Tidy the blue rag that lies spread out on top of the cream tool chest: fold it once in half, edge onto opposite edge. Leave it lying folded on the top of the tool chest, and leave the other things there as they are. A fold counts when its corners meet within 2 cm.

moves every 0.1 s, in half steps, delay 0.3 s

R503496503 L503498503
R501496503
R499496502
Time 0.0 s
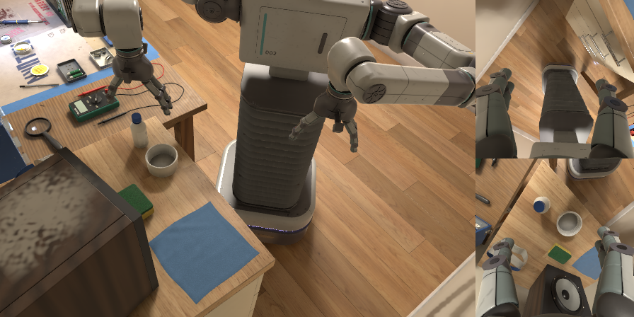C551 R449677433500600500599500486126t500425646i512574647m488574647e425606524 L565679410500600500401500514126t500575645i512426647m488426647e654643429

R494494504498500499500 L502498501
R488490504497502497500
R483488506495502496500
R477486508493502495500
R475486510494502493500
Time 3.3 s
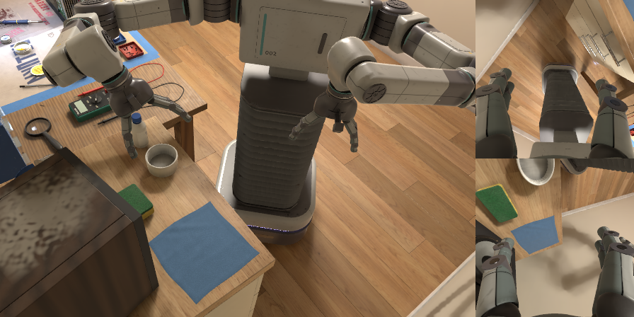C551 R467673402544590492578466552126t500425646i512574647m488574647e416657492 L565680410500600500401500514126t500575645i512426647m488426647e654643429

R527496474507512531500e540462447
R521494478504512527500e536462456
R515494484503512525500e533466464
R512490485502510522500e531470469
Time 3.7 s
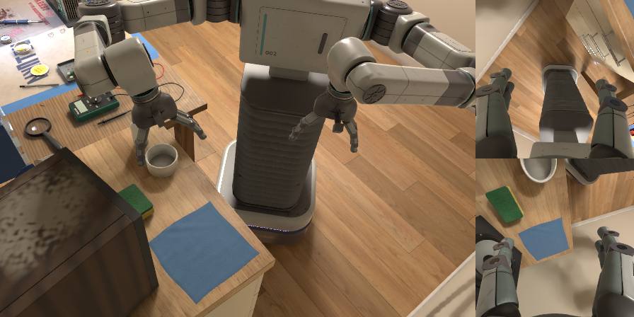C551 R474674395522598499588481544126t500425646i512574647m488574647e423649479 L565679410500600500401500514126t500575645i512426647m488426647e654643429

R510490491500508517500e524478477
R506494496499506513500e517486483
R503492497499504508500
hold
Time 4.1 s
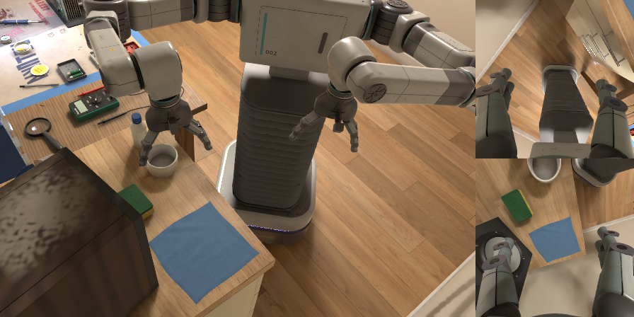C551 R476673392506600500593494537126t500425646i512574647m488574647e430641472 L565679410500600500401500514126t500575645i512426647m488426647e654643429

hold
hold
hold
hold
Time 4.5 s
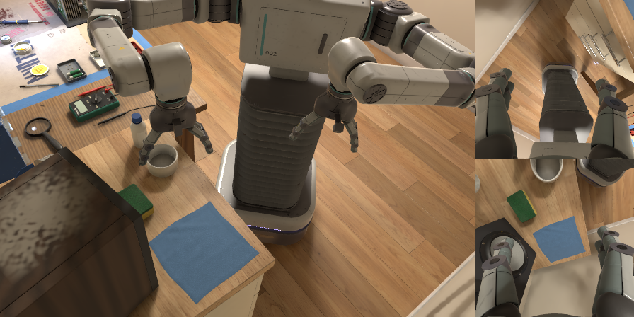C551 R477673391500600500594500534126t500425646i512574647m488574647e432639470 L565679410500600500401500514126t500575645i512426647m488426647e654643429

R503494503
hold
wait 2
R506500496t500503500i500497500m500497500 L493500495497496503500t500497500i500504500m500504500
R509504488500496500500t500509500i500491500m500491500 L484504485495490509500t500491500i500509500m500509500
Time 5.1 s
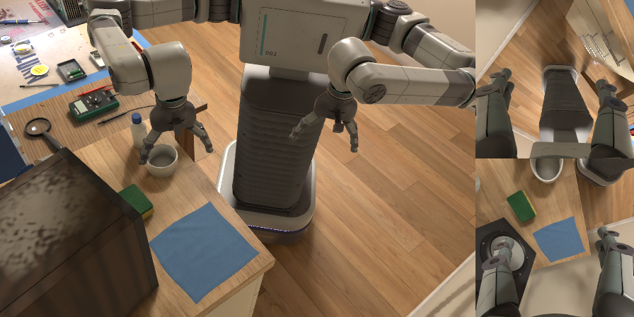C551 R477672391500600500594500534126t500425646i512574647m488574647e432639470 L565679410500600500401500514126t500575645i512426647m488426647e654643429

R515510478500492500500t500512500i500488500m500488500 L475508475492486514500t500488500i500512500m500512500
R518516470500492500500i500493500m500493500 L470514467490482515500t500489500i500511500m500511500
R523524464500490500500t500505502i500497501m500497501 L462520460488478519500t500492500i500511500m500511500
R523530462500488500500t500497500i500499500m500499500 L459526456487476523500t500494500i500511500m500511500
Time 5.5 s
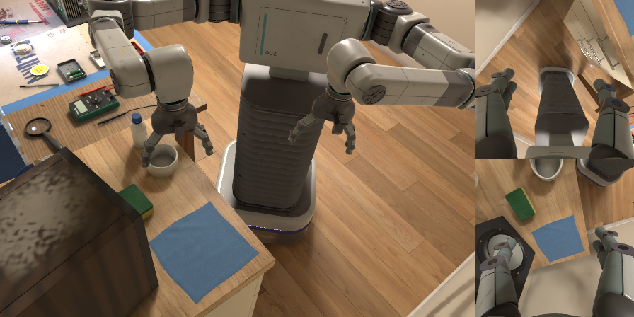C551 R478673389500600500593500536120t500431646i512568647m488568647e433639469 L562680408496600498401497510120t500569646i512432647m488432647e654644428

R526536461500488500500t500499499i500497499m500497499 L455532455488474525500t500495500i500511500m500511500
R525540463499488502500t500501498 L456534457488474525500t500494500i500511500m500511500
R523544464499488502500t500503500i500501500m500501500 L458538460490476526500t500493500i500511500m500511500
R523546464498488499500t500514501i500491501m500491501 L459542461490476526500t500492500i500511500m500511500
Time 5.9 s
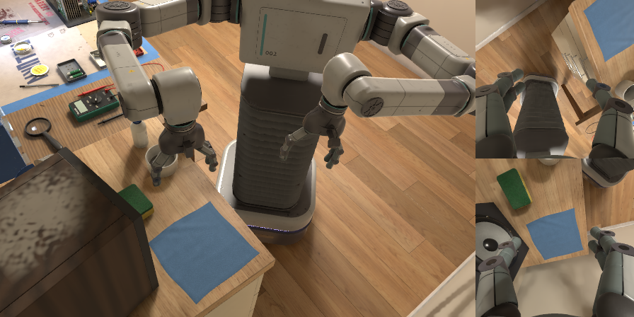C551 R482678382500600501591499542109t500437647i512563648m488563648e438641463 L554685400485598489401484496098t500560646i512444647m488444647e653647428

R522552466498488499500t500502500i500499500m500499500 L462546460492476527500t500491500i500512500m500512500
R519554467498488499500i500500499m500500499 L463546462492476527500t500491500i500512500m500512500
R519556469500488500500i500504499m500504499 L464548465493478529500t500491500i500511500m500511500
R520556471500486500500 L465550467495478530500t500491500i500505500m500505500
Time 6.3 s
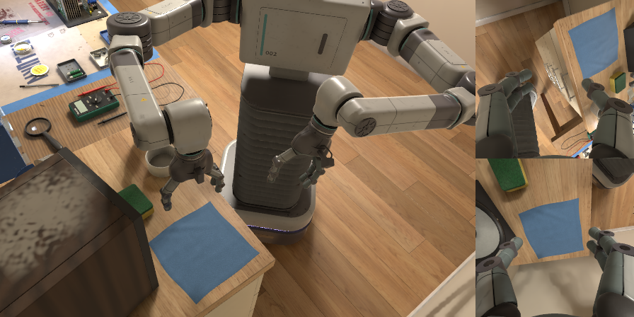C551 R487688373500600501587500550103t500440646i512560647m488560647e445644456 L545693390470593478408466480078t500552646i512457647m488457647e652654427

R518556475497486501500 L471550470495478530500t500491500i500504500m500504500
R516556476497488501500 L473550475495478530500t500489500e502540505
R511550483498490499500 L479544481496482526500t500495499i500506499m500506499
R509540488500492500500 L484534485498486523500i500501500m500501500
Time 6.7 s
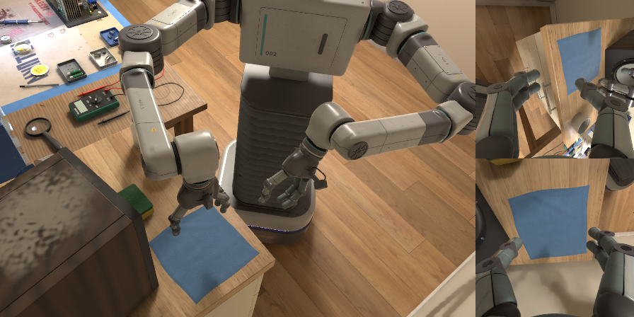C551 R491702365500600501580499559103t500439646i512559646m488559646e452649451 L535706381455583467424445466054t500540646i512469647m488469647e652662427

R505528493500494500500 L488526491498490516500t500497499i500501499m500501499
R504518495 L493516495499494513500t500497500i500498500m500498500
R500508500498498499500 L498506499
R501500503 L499500502499498502500
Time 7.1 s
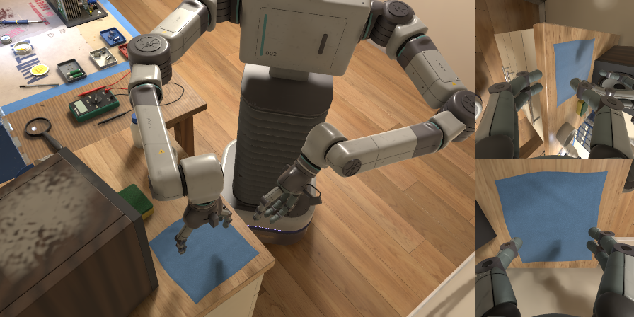C551 R493712361500600501577500564103t500439645i512560646m488560646e457654449 L531714376446574460438433459043t500533645i512473647m488473647e653670428

hold
hold
hold
hold
